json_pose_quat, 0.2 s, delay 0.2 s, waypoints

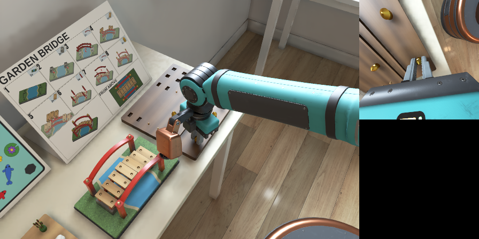R 569 -194 34, 1 0 -100, -87 49 -1, 14. Camera 427 311 786, 22 -58 -79, -94 -35 -1
{"arm": {"position": [0.569, -0.194, 0.034], "rotation": [0.004, -0.506, 0.863, 0.000], "gripper": 0.014}}

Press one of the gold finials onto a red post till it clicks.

{"arm": {"position": [0.575, -0.186, 0.091], "rotation": [0.005, -0.509, 0.861, -0.001], "gripper": 0.000}}
